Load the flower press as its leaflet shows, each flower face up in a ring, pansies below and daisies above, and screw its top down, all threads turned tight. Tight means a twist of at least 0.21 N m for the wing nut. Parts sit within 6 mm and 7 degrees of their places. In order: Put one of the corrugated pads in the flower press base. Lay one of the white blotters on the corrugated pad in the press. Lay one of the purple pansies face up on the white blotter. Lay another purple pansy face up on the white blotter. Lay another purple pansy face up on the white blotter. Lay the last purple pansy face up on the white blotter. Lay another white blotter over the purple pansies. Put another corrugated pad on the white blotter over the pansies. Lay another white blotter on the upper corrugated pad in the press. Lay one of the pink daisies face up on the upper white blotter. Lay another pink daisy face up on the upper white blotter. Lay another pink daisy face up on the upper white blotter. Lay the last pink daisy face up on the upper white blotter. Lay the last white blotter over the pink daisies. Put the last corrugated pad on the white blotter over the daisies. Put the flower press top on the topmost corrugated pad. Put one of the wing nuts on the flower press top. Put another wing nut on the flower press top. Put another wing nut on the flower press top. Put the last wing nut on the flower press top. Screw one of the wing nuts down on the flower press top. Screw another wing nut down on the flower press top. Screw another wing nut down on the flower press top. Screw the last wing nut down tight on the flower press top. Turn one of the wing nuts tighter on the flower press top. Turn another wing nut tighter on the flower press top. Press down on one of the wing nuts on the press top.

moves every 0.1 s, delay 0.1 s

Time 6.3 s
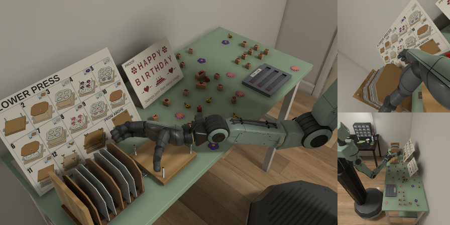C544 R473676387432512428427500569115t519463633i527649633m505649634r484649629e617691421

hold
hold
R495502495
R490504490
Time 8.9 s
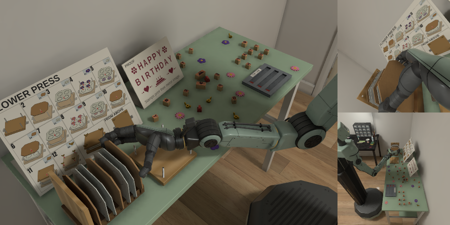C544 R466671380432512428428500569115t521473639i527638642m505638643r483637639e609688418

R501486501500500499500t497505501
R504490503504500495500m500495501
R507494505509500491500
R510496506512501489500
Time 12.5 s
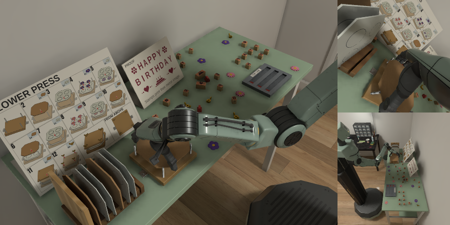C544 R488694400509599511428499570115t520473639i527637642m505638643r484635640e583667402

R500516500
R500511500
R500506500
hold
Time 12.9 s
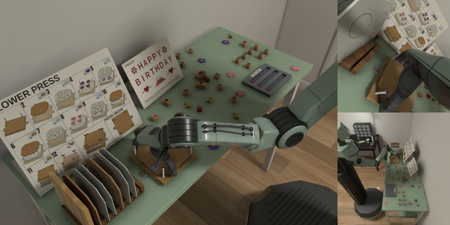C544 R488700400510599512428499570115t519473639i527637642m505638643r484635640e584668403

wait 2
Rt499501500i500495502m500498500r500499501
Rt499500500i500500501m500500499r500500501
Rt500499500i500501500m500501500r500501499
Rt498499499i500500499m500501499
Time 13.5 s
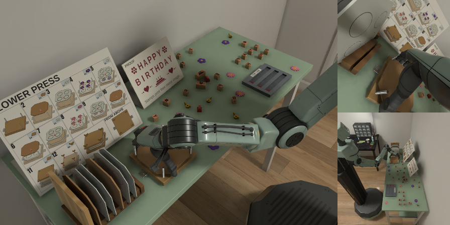C544 R488700400509599511428499570115t520473639i527638642m505639643r484635640e584669403

Rt500498499i500500499r500502498
Rt499498499i500501499m500501499
Rt500494497i500505496m500505496r500506496
Rt501492494i500509492m500509493r500508494
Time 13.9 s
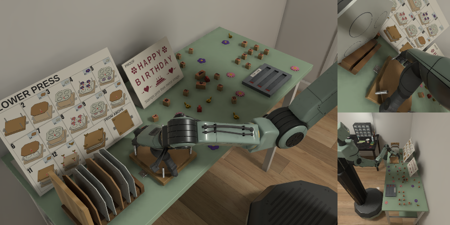C544 R488700400509599511428499570115t519471638i527640641m505640642r484637639e584669403

Rt501494494m500508492r500508494
Rt501498498m500505495r500508493
Rt500501500
hold
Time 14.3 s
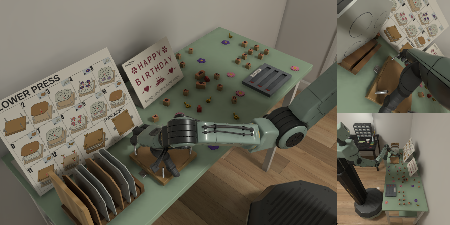C544 R488700400509599512428499570115t519463632i527648633m505648634r484646632e584669403

R501493500
R501482500
R500477500497500503500
R500482499493499508500
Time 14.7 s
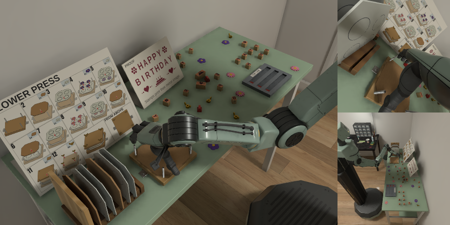C544 R488696400509599511428499570115t519464633i527649633m505649633r484649629e584668403

R500489498490499512500
R498492497488500513500
R496492495487500513500
R494494494487500513500
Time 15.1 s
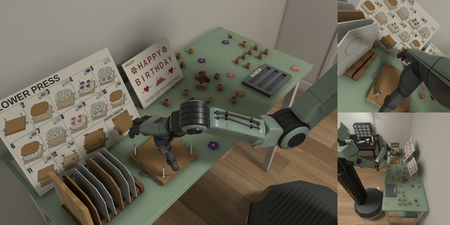C544 R486690398491599495428497570115t519464633i527649633m505649633r484649629e590674407

R493495494486500513500
R493495494486500513500
R492495494487500514500
R492496493487499514500
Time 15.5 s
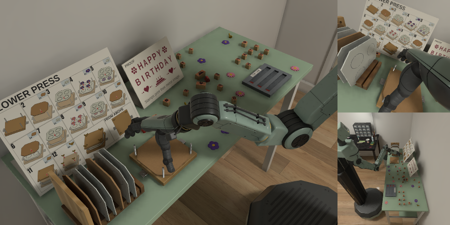C544 R483687394474594478428497570115t519464633i527649633m505649633r484649629e594678410

R492496493486499513500
R491496494486500513500
R491496494486500513500
R492496493486500513500
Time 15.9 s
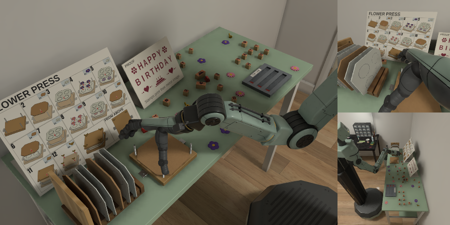C544 R478685390455578457429497570115t519464633i527649633m505649633r484649629e602684415

R492496493486500514500
R492497494486500514500
R491497494486500513500
R492497493486499513500
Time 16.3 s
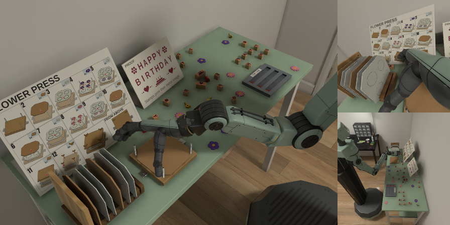C544 R473682386442558443429498570115t519464633i527649633m505649633r484649629e608687417

R492497493486499513500
R492498493486500513500
R492499493486500512500
R493501494486499512500
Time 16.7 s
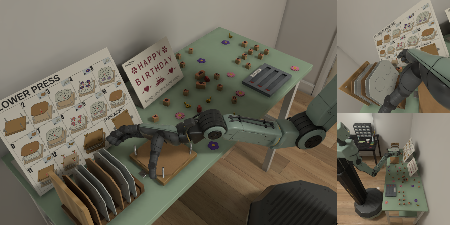C544 R469680383434536433428499570115t519464633i527649633m505649633r484649629e611688418

R492501493488499510500
R489501489492499507500
R487500486496500504500
R488501487
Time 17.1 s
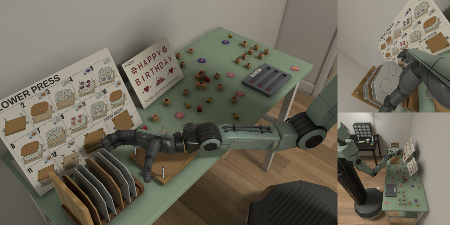C544 R465679378432513428427500569115t519464633i527649633m505649633r484649629e608687417

R491500491
R496499496500500500500
hold
hold
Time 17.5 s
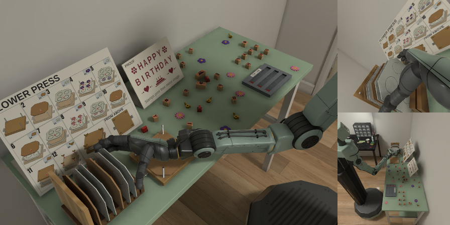C544 R461679375432512428427500569115t519464633i527649633m505649633r484649629e606686416

hold
R501500501t500501502i500497502m500498502r500499501
R501500502t500505504i500494505m500495505r500496504
Rt500509506i500491507m500492507r500492507
Rt500511507i500489508m500490508r500490508
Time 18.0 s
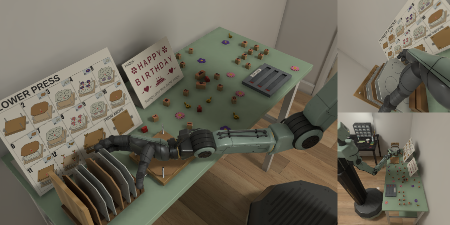C544 R462679375432512428427500569115t519465635i527646635m505647635r484648630e606686416

Ri500494504m500494504r500490508
Rt500501502i500500499m500494504r500495504
R500496500t500494496i500498501m500499500
R500492499t500497498i500496502m500498500r500498501
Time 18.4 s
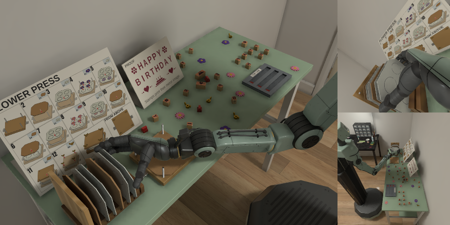C544 R462679376432512428428500569115t519472640i527640640m505640642r484638639e606686416

R500488499t501503500i500494503
R500486500t500507503i500494503m500496501r500498501
R500483500t501507503i500494503m500496502r500497501
R500483500t500506502i500495503m500494503
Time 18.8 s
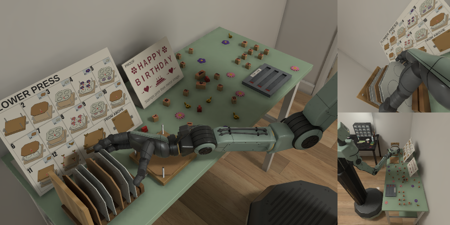C544 R462674375432512428427500569115t519472639i527635642m505638642r483637639e606686416

R500485500t500505502i500496502
R501487501500500499500t500505502
R502492502502500497500t500498500i500504499m500502500r500501500
Rt500498500m500502500
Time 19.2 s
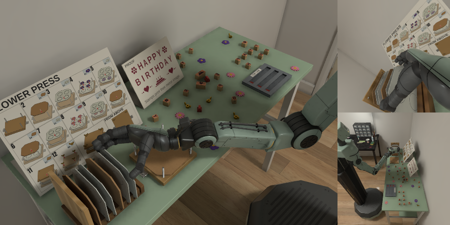C544 R462668376432513428427500569115t519479642i527629645m505632645r484635640e605685416

R501499501t500497499i500505498m500503499
Rt500501501m500501500
R500500500i500501500
Rt500501501
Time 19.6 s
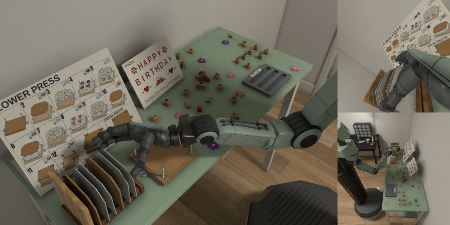C544 R462667376432515428428501569115t519477642i527635643m505635645r484636640e605685416

Rt500497498i500502498m500503498r500503498
Rt504493496i500506495m500507495r500506495
Rt499490495i500509493m500510493r500508494
Rt496489493i500511491m500511491r500510492
Rt498493494i500508493m500508493r500508493
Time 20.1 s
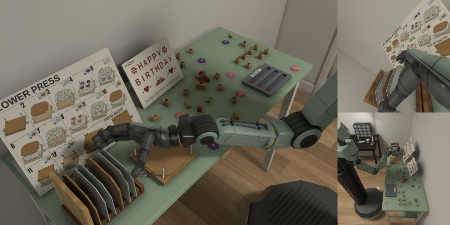C544 R462667376432515428427501569115t521470638i527642638m505643639r483642635e605685416

Ri500505496
Rt502499498
Rt501499499
R500502500
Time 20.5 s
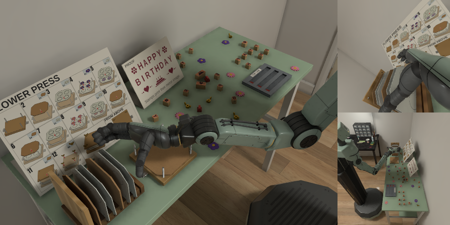C544 R462667376432515428427501569115t519464633i527648633m505649634r483649629e605685416

R499509499
R499517499499500501500
R499521499499500502500
R499521499499500502500
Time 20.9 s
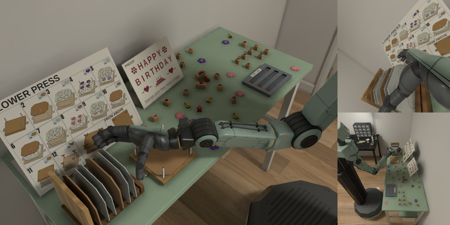C544 R462672376432514428427500569115t520463632i527648633m505649633r483649629e605686416

R499517499499500501500
R500512499
R500505500499500500500
hold
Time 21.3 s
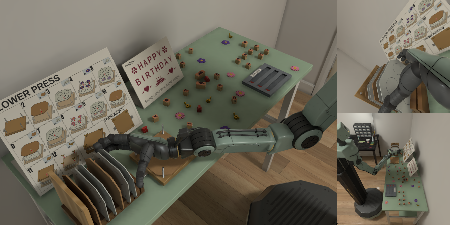C544 R462679375432512428427500569115t520463632i527648633m505649633r483649629e606686416

hold
R500500500
hold
Rt500502502i500497502m500498502r500499502
Rt500506505i500494505m500494505r500495505
Rt500510507i500491508m500491508r500492507
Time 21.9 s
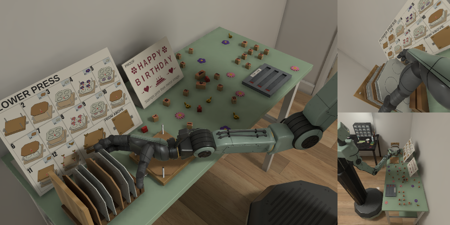C544 R461679375432512428427500569115t520464633i527648633m505649634r483649629e606686416

Rt500511507i500489509m500489509r500489508
Ri500495504m500495504r500494504
Rt500498500m500499500r500495504
Rt500496497i500496501m500499499r500499500
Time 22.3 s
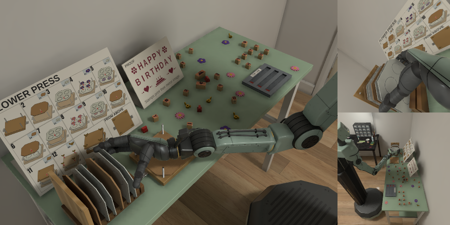C544 R462679375432512428427500569115t519472639i527640641m505640642r484639638e606686416

R500500499t500499498i500494502m500498499
Rt500503500i500493502m500497500r500497501
Rr500499500
Rt500505503i499492504m500495503
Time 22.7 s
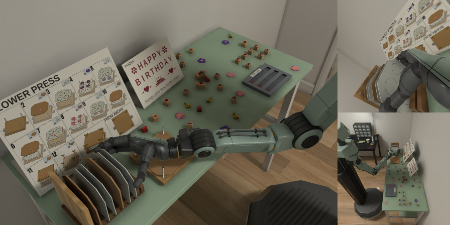C544 R462679375432512428427500569115t520472638i528637641m505638641r484638638e606686416

Rr500499500
Rr500499500
Rt499503501
hold
hold
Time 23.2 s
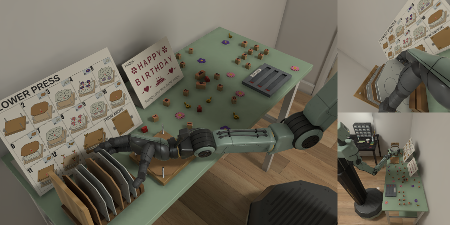C544 R462679375432512428427500569115t520473640i528638642m505638643r484638637e606686416

R499496499
R499492499
R499487499
R499482500
R499479500t502501500i501490504
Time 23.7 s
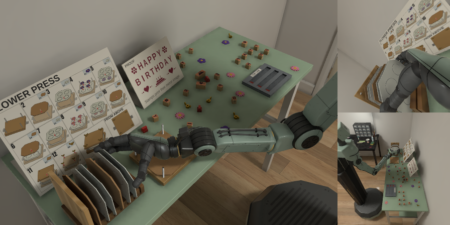C544 R462675375432512428427500569115t519473640i527638642m505638643r483638637e605686416

R500484500
R500484500t498502500r500501500
R501486500501500500500
R504491503505500496500
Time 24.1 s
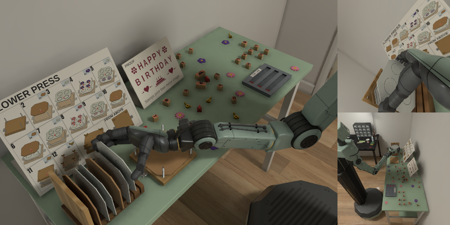C544 R462668375432512428427500569115t520473639i527638642m505638643r484638637e604685416

R507495507509501491500
R510497508511501488500
R511498508513500487500
R511499508514500487500
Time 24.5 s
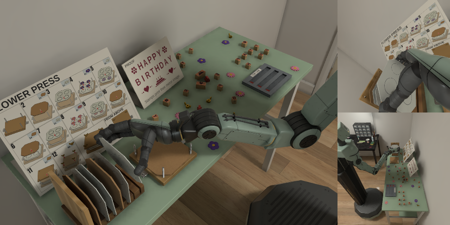C544 R465667378434531432428501570115t520473639i528638642m505638643r484639637e603684416

R511500508513500487500
R511501508513500487500
R510502508514500487500
R510504508514500487500
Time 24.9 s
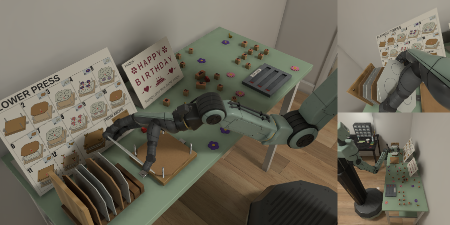C544 R470668382441553439429501570115t520473639i528638642m505638643r484639637e600683415

R509505509514500487500
R509507509514500487500
R509509509514499487500
R509511509514499487500
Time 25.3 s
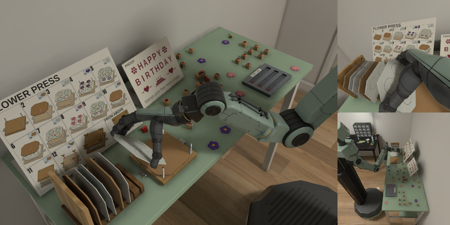C544 R475671386453574453429500570115t520473639i528638642m505638643r484639637e595679412

R509511510514500487500
R509511510514500486500
R509511509514499486500
R509512509513499487500
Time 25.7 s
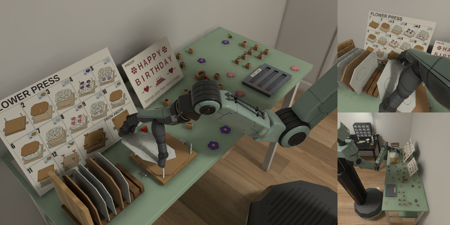C544 R480678392472592472428499570115t520473639i528638642m505638643r484639637e589674409

R509512509513500487500
R510513509513500487500
R509512509513500488500
R508511509512499489500
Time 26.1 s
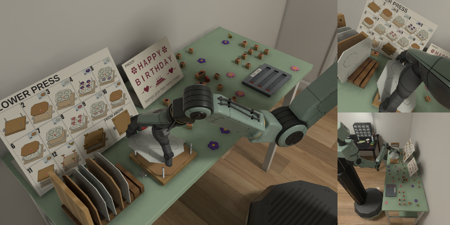C544 R484683396488599488428500569115t520473639i528638642m505638643r484639637e586671407

R507510507510499490500t499501500i500489504m500496501
R506508505507500493500
R504506504505500495500
hold
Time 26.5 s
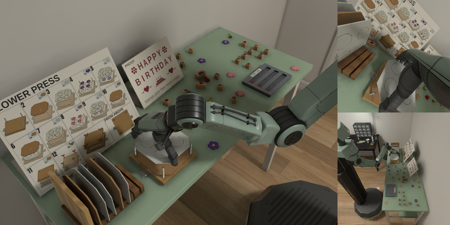C544 R488687400503600503427500569115t520473639i528637642m505638643r484639637e584669405

R501500501
hold
hold
R499502500500501500500
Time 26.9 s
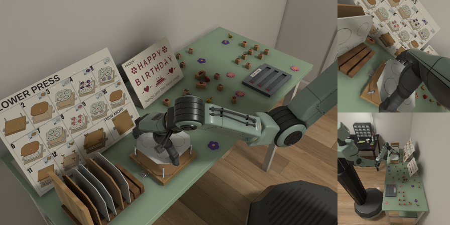C544 R489688401505600505427500569115t520472639i528637642m505638643r484639637e584669405

R498505500500502501500
R499511500
R500516501
R500519501
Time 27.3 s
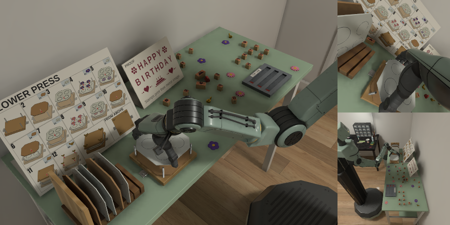C544 R488692401504600505428499570115t520472639i528637642m505638643r484639637e585670405

R500520500
R500517500
R501512500
R500506500
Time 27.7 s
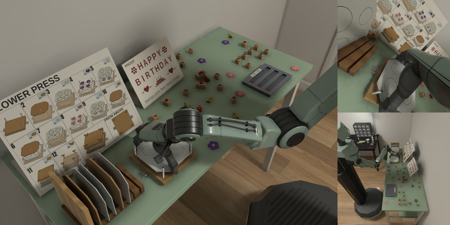C544 R488699401504600505428500570115t520472639i528637642m505638643r484639637e587672406

hold
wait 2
Rt499501500i500495502m500498500
Rt500501500i500500501m500500501
Rt500499500i500501500m500501500r500501499
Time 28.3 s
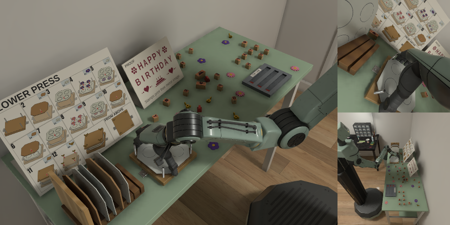C544 R488701401504600505428499570115t520472639i528637642m505638643r484639637e588672406

Rt500499499i500500499m500501499
Rt499498499i500500499r500502499
Rt498498499m500501498r500502499
Rt500494497i500505496m500505496r500505496
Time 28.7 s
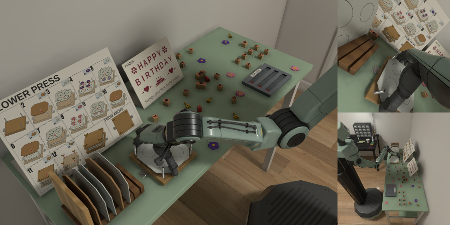C544 R488701401504600505428499570115t520471638i528639641m505639642r483640636e588672406

Rt500492492i500509491m500509492r500508493
Rt501494493r500508494
Rt501498498i499505495
Rt506498498
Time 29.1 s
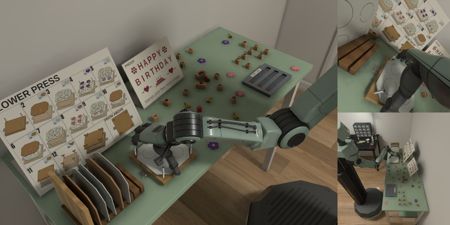C544 R488701401504600505428499570115t514465634i528646634m505647635r483647631e588672406

Rt502500501
R500494500
R500483500
R500472500
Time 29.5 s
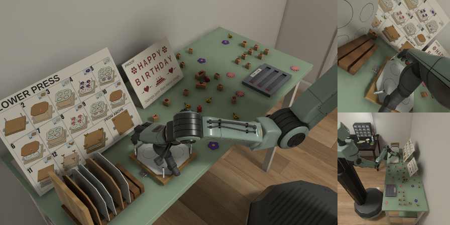C544 R488700401504600505428499570115t520463633i527648632m505648634r483649630e587672406

R500467500
R500473500
R500487500
hold
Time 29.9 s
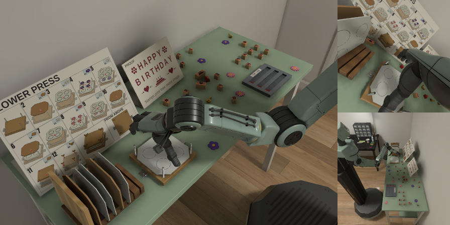C544 R488687401504600505428499570115t520463633i527648632m505648634r483649630e584668404

hold
hold
Rt500502502i499497504m500492503r500498501
Rt500509507i496490509m500458504r500472508
Rt501516512i494483513m501420484r500426498
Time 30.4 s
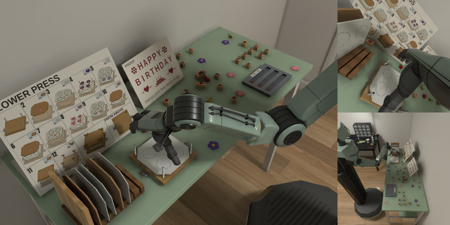C544 R488687401504600505428499570115t520465635i526646636m505636637r483643632e583668404

Rt501520512i494482511m502419463r502410468
Rt500516508i496484508m502448457r503431448
Ri498491504r503469456
Rm501495489
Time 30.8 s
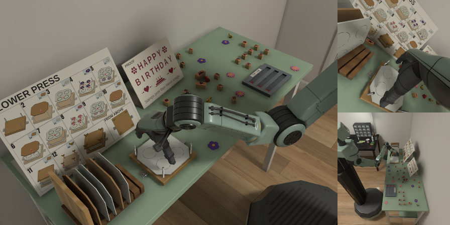C544 R488687401504600505428499570086t520486647i520626648m507555597r486550590e583668404

Rm501498493r501499492
R501500502t500507501i500498500r500499494
R504499512500498499500t500510501i500495501
R507498524499497499500t500512501i500493501
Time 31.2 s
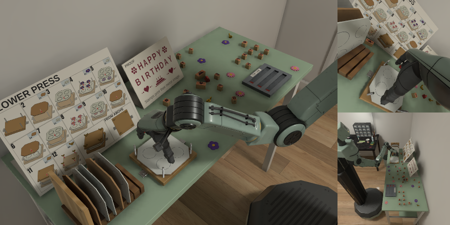C544 R489687403505600505428500569076t520493648i520622649m508553590r486548580e584669406

R511497537498495498500t500511500i500491501
R514496546498494497500t500511500i500490501
R515495550498494497500t500511500i500489500
R516495550498494497500t500510497i500489500
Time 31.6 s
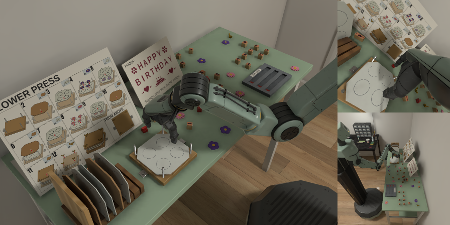C544 R494685421507600503422504563056t520506649i520610650m508553590r486548580e587674416

R517496550498493497500t500511490i500489496
R517496550498493497500t501511483i500489491
R517496550498494497500t502509483i501490485
R517495550498494497500t501504490i502491484
